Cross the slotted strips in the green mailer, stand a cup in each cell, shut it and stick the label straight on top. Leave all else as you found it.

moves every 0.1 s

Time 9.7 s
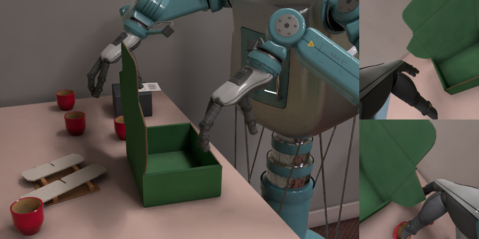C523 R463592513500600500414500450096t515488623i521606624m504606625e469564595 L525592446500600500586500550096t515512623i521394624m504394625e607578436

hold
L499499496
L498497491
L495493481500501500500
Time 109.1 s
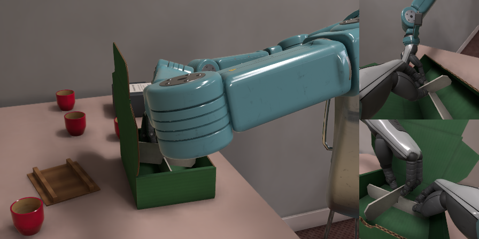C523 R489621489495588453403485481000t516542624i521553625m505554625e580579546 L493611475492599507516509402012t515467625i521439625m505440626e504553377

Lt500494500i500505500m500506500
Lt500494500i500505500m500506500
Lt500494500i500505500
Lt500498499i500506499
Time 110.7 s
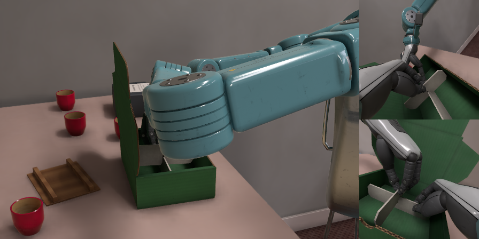C523 R489621489495588453403485481000t515542624i521553625m502554625e580579546 L493611475493599508516509402000t515459624i521446625m504447626e504553377

L496500497504502493500
L496501497503501494500e501495497
L498503499
L499505500
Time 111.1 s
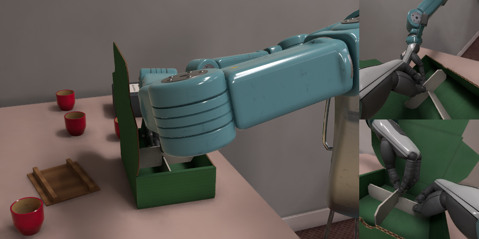C523 R489621489495588453403485481000t515542624i521553625m502554625e580579546 L492612475501599512515512402000t515459624i521446625m504447626e505551375

L500506500
L500506500
L500506500
L500506500
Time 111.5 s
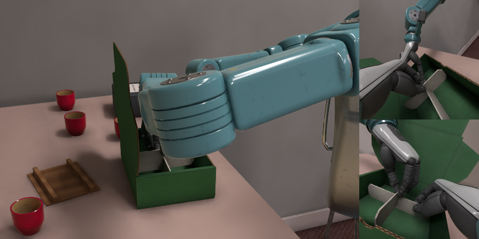C523 R489621489495588453403485481000t515542624i521553625m502554625e580579546 L492614475501599512515512402000t515459624i521446625m504447626e505552376

hold
hold
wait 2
L499498500
hold
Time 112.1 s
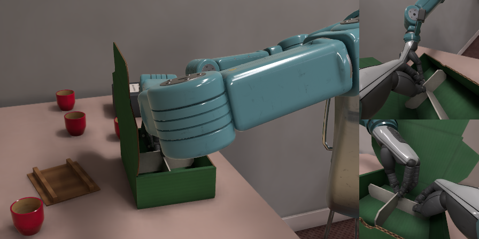C523 R489621489495588453403485481000t515542624i521553625m502553625e580579546 L492614475501599512515512402000t515459624i521446625m504447626e505552376

L500499500501500500500
L500499500
hold
Rt504536479i497473485
hold
Lt501481492i499513494m501508495
